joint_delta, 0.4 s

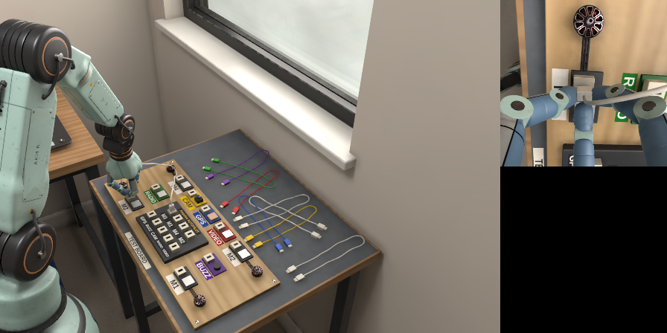R joints -17 12 128 5 23 58, 352 136 54, 9 12 -99, 69 -73 -2, 8, tips 0 -14 147, 13 8 146, -5 3 144. Torso joints 228. Base. Camera -279 -744 934, 64 46 -61, 58 -81 0

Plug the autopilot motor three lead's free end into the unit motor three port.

R504503497502507516492t500514493i484487490m510494493
